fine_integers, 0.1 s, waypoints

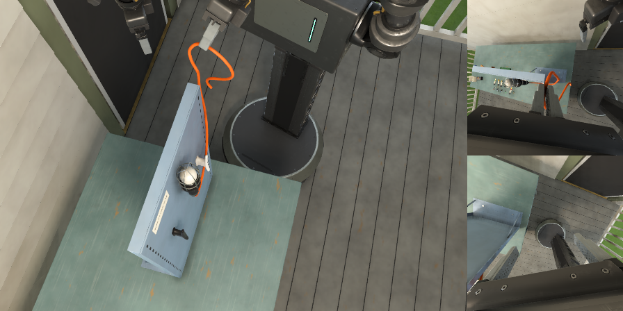R 398 -300 1355, -5 -2 -100, -68 -74 5, 110. L 440 -57 1528, 46 -24 -85, -88 -19 -43, 6. Camera 861 269 2233, -31 -19 -93, -53 85 0
39849,-29956,135523,28954,-11276,-654,11000,44020,-5698,152757,-21855,19155,-7980,620

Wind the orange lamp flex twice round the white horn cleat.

39969,-29911,135542,29003,-11257,-565,11000,48435,-2630,157788,-20969,19192,-9137,0
